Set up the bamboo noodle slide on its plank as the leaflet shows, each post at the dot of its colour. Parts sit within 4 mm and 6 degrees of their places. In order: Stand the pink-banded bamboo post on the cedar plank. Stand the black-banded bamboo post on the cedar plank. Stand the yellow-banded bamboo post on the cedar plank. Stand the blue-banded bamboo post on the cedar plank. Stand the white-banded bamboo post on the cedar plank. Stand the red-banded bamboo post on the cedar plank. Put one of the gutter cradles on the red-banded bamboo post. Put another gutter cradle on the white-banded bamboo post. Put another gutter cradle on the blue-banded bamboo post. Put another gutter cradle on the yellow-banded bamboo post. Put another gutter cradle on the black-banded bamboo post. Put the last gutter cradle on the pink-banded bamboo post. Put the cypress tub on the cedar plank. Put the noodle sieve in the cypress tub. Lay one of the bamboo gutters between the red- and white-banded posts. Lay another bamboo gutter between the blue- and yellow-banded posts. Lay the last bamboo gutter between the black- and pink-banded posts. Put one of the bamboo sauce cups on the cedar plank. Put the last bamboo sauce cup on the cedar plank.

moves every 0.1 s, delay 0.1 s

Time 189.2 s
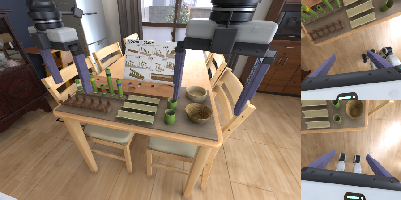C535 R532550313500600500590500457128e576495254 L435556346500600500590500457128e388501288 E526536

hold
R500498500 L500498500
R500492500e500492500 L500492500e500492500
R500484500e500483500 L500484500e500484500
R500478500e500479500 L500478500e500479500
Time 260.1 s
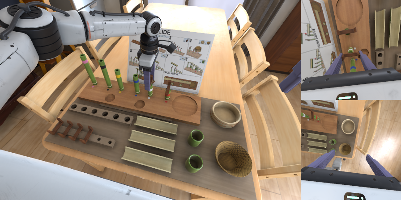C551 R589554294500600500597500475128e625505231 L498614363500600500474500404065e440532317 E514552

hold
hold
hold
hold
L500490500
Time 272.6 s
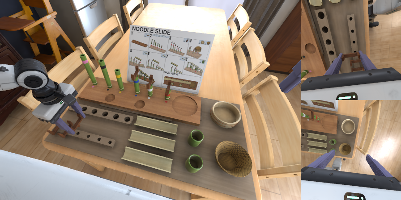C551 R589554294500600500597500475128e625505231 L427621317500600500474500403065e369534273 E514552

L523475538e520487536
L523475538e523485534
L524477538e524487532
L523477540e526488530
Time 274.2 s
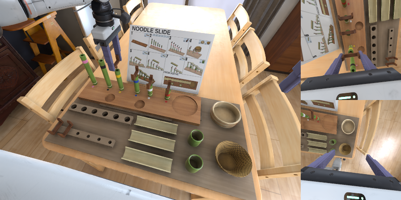C551 R589554294500600500597500476128e625505231 L460595373500600500474500403065e416523313 E514552

hold
hold
L500504500
L500508500499500500500
L500511500
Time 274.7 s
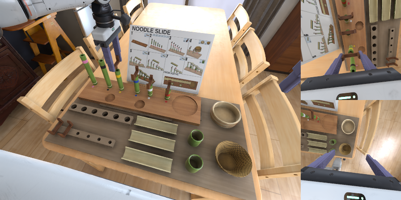C551 R589554294500600500597500475128e625505231 L460596373500600500474500403065e416524313 E514552

L500512500
L500511500
L500508501500500500525
L500504500
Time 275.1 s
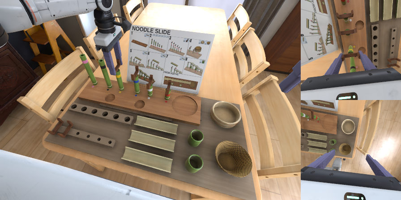C551 R589554294500600500597500475128e625505231 L460601373500600499474499403065e416526314 E514552

hold
hold
hold
hold
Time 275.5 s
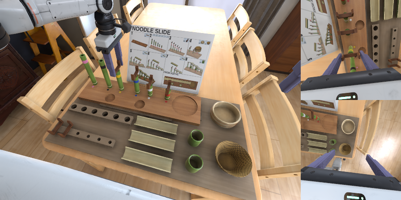C551 R589554294500600500597500475128e625505231 L460602373500600499474499403090e416526313 E514552

hold
hold
L500491500
L499480500e500489499
L498468498e497482496
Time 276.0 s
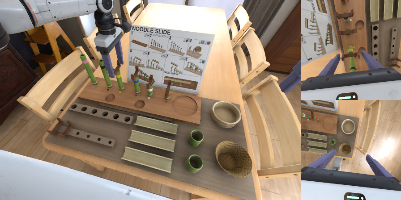C551 R589554294500600500597500475128e625505231 L460599373500600499474499403090e416524313 E514552

L494462493
L486465482
L477473472
L471487466
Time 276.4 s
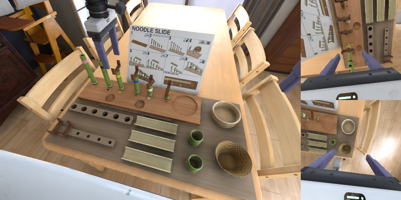C551 R589554294500600500597500475128e625505231 L456584367500600499474499403090e406517308 E514552

L469501463e457501475
L468511462e458505472
L469516462e461509471
L470520463
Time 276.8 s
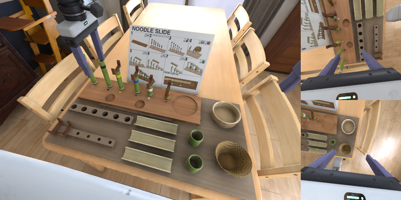C551 R589554294500600500597500475128e625505231 L442585352500600500474500403090e388519296 E514552

L470522464
L471524465
L472526466
L473528467500500500500
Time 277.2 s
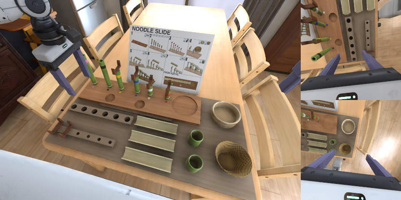C551 R589554294500600500597500476128e625505231 L429595336500600500474500403090e374527282 E514552

L473529468
L474531469
L476533471
L478536473
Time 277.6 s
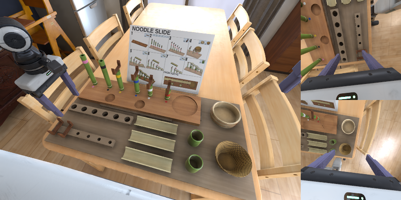C551 R589554294500600500597500475128e625505231 L418608322500600500474500403090e366534265 E514552

L480538477
L486539483
L491538489
L495531495
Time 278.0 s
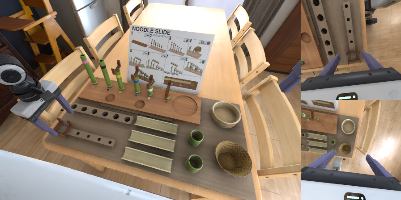C551 R589554294500600500597500475128e625505231 L410625313500600500474500403090e364536258 E514552

L499522498
L500515500
L500510501
L500505500
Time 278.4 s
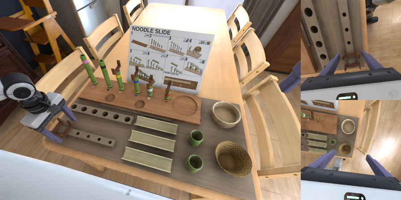C551 R589554294500600500597500475128e625505231 L409634312500600500474500403090e364536261 E514552

hold
hold
L500500500500500500460
L500500500500500500460
L500500500500500500460
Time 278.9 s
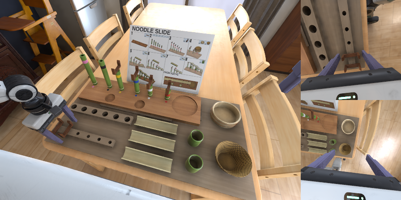C551 R589554294500600500597500476128e625505231 L409635312500600500474500403090e365536261 E514552

L500500500500500500460
L500500500500500500460
L500500500500500500490
L500498500500500500490
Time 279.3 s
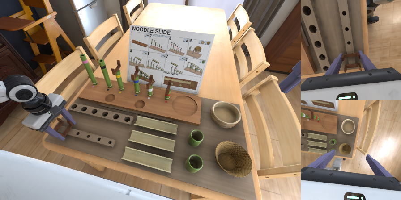C551 R589554294500600500597500476128e625505231 L409635312500600500474500403065e365536261 E514552

L500488500500500500490
L502476502
L506470511
L511469522
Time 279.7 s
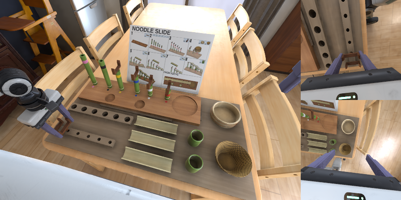C551 R589554294500600500597500475128e625505232 L411626314500600500474500403065e364536260 E514552

L516469532
L519469536
Re500500499 L520470538e516488536
L520470539e518486536
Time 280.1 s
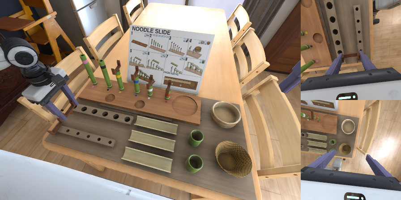C551 R589554294500600500597500475128e625505231 L418613329500600499474499403065e370532274 E514552

L519470540e520486534
L520472539e522485532
L521472540
L521472540
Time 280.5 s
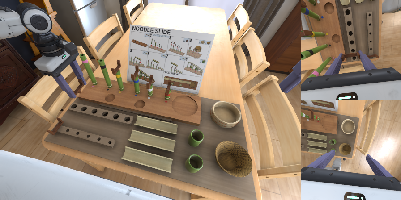C551 R589553294500600500597500475128e625505231 L427599347500600499474499403065e380525289 E514552

L521473540
L521474540
L521475541e537487527
L521476541e540486524
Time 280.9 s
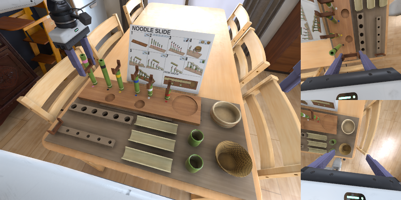C551 R589554294500600500597500476128e625505231 L437588365500600499474499403065e395520302 E514552

L518482537
L515490531
L508502518
L502510507
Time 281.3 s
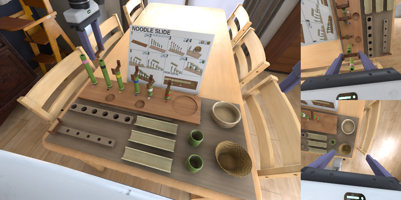C551 R589554294500600500597500475128e625505231 L443583377500600499474499403065e410519310 E514552

L499508501
L499503500
hold
hold
L500504500
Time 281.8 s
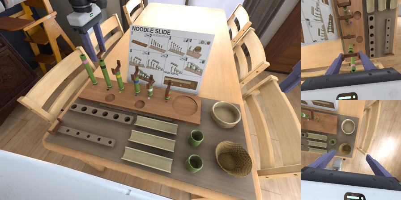C551 R589554294500600500597500476128e625505231 L443585378500600500474500403065e410520310 E514552

L500507500
L500510500
L500512500
L499511500
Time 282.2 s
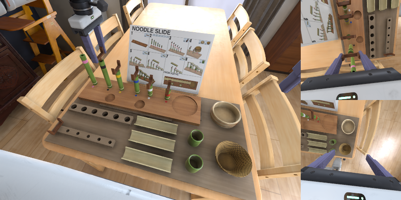C551 R589554294500600500597500475128e625505231 L443589378500600500474500403065e410522311 E514552

L499508500500499500525
L500504500
hold
hold
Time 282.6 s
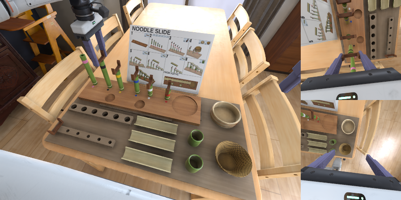C551 R589554294500600500597500475128e625505231 L443592378500600500475500403079e409523311 E514552

hold
hold
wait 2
L500491500
L500480500
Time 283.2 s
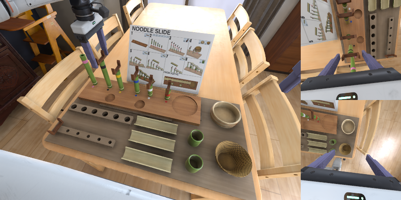C551 R589554294500600500597500475128e625505231 L443590377500600500475500403090e410522310 E514552

L498468497
L494462492e492482491
L485467480e477483484
L477479469500500500500e464490478
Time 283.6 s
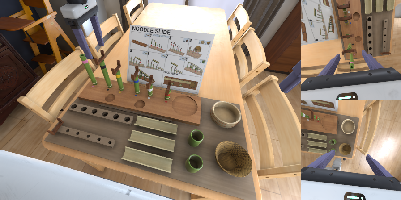C551 R589554294500600500597500475128e625505231 L440576373500600500475500403090e405515307 E514552

L472496463
L471509461
L472518461
L472522462
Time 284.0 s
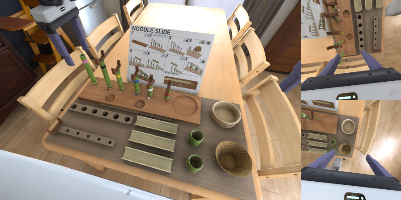C551 R589554294500600500597500475128e625505231 L428577357500600501475501403090e386518294 E514552

L473526463
L474528464
L474530465
L475531466499501500500
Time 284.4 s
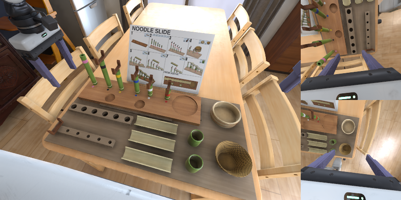C551 R589554294500600500597500475128e625505231 L416590341500600501475501403090e373527279 E514552

L476532467
L477534468
L477536470
L478537472
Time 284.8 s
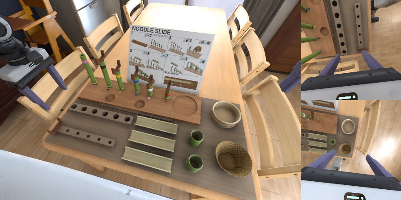C551 R589554294500600500597500475128e625505231 L406605327500600501474501403090e365534263 E514552

L480539474
L483541477e496508475
L487542482e498507485
L492539489
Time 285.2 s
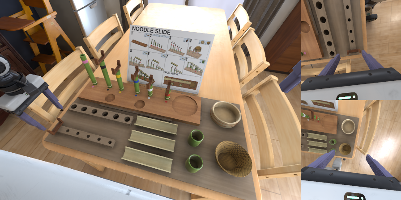C551 R589554294500600500597500476128e625505231 L398623317500600500474500403090e363538253 E514552

L496531495
L499522499
L500515500
L500510500
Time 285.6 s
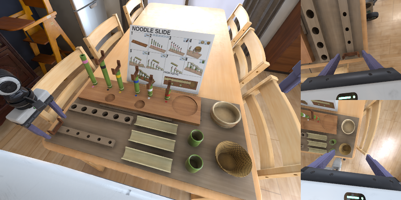C551 R589554294500600500597500476128e625505231 L397634316500600500474500403090e363537255 E514552

L500505500
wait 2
L500500500500500500460
L500500500500500500460
L500500500500500500460
hold
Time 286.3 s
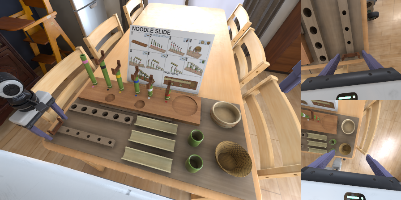C551 R589554294500600500597500475128e625505231 L397635316500600500474500403090e363537256 E514552

L500500500500500500460
L500500500500500500460
L500498500500500500490
L500488500500500500490
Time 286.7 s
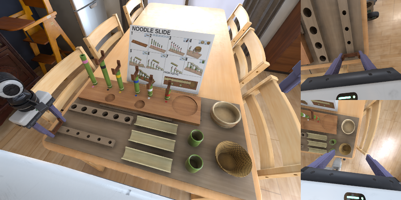C551 R589554294500600500597500475128e625505231 L397635316500600500474500403065e363537255 E514552

L501476502500500500490
L504470512
L509468524
L512467533
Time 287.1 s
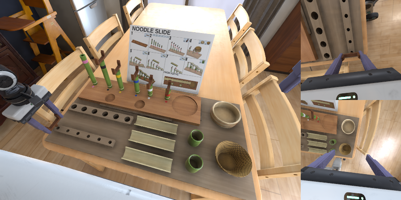C551 R589554294500600500597500475128e625505231 L398624319500600501474501403065e364537257 E514552

L513467537
L514468539
L515469540
L515469541
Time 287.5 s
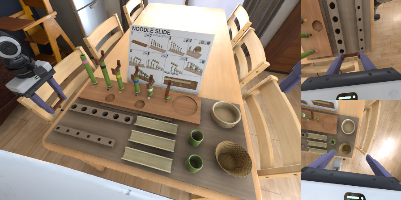C551 R589554294500600500597500475128e625505231 L404610336500600500474500403065e369532273 E514552

L515469541
L515470541e523483534
L515470541e526482533
L514470541e529484532
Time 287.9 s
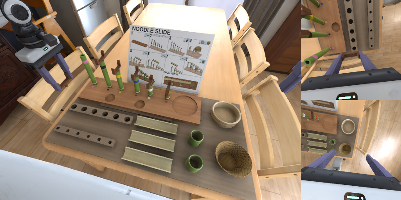C551 R589554294500600500597500476128e625505231 L411596354500600499474500403065e379525288 E514552

L515471541e533486532
L515472542e538486532
L515474543
L513480539
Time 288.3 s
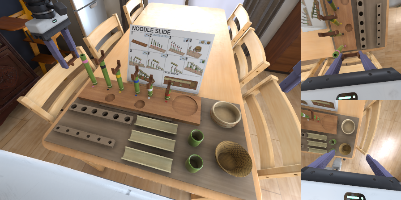C551 R589553294500600500597500476128e625505231 L418583372501600499474499403065e397519303 E514552

L511489533
L506501520
L501510506
L498509500
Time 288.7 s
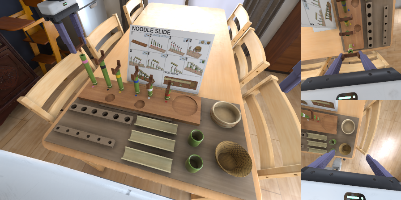C551 R589554294500600500597500476128e625505231 L422580383500600500474500403065e409520310 E514552

hold
hold
hold
L499500500
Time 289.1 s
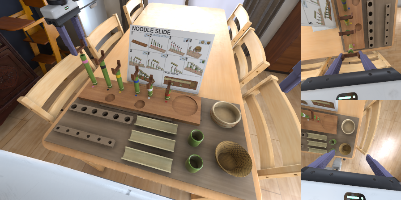C551 R589554294500600500597500476128e625505231 L422582383500600500474500403065e408520309 E514552

hold
hold
hold
L499504501
L499508501
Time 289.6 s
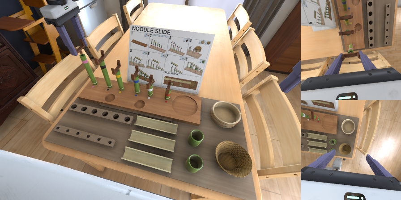C551 R589554294500600500597500475128e625505231 L422582383500600500474500403065e408520310 E514552

L499511500
L499512500
L500511500
L500508500500500500525
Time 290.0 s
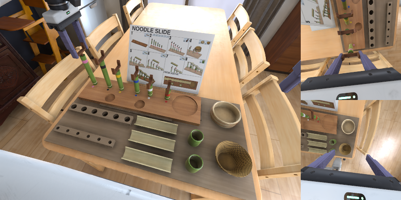C551 R589554294500600500597500475128e625505231 L421587383500600500474500403065e407523310 E514552

L500504500
hold
hold
hold
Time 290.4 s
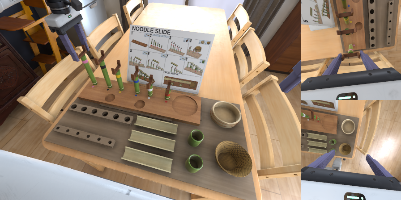C551 R589554294500600500597500475128e625505231 L421588383500600500474500403090e407523310 E514552

hold
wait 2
R500513508500506500500 L500490500
R499528517500513500500 L501479499
R499538523500515500500 L504469496e500483496
